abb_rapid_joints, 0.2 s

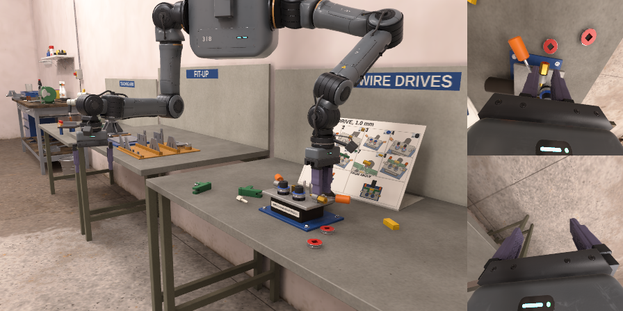R joints -2 0 17 102 10 -98 113, 407 -366 137, 4 1 -100, 65 -76 2, 94. L joints 63 62 -103 97 -53 -18 -7, 387 380 116, 4 1 -100, 79 -61 2, 27. Torso joints 634. Base. Camera 1463 452 442, -93 -29 -21, -29 96 -1
T_ROB_R: MoveAbsJ [-2.0,-0.4,16.6,101.6,10.0,-97.8,112.6], vmax, fine, tool0;
T_ROB_R: g_MoveTo 94.0;
T_ROB_L: MoveAbsJ [63.1,62.2,-103.0,97.3,-52.9,-18.1,-7.1], vmax, fine, tool0;
T_ROB_L: g_MoveTo 26.8;
Set_torso [633.5];
Set_base [0.0,0.0,0.0];

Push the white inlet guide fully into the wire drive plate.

T_ROB_R: MoveAbsJ [-2.1,-0.3,16.6,101.8,10.1,-98.0,112.7], vmax, fine, tool0;
T_ROB_L: MoveAbsJ [64.6,64.9,-105.4,109.1,-50.1,-27.9,-1.9], vmax, fine, tool0;
T_ROB_L: g_MoveTo 41.8;
Set_torso [632.3];
Set_base [0.0,-0.3,0.0];
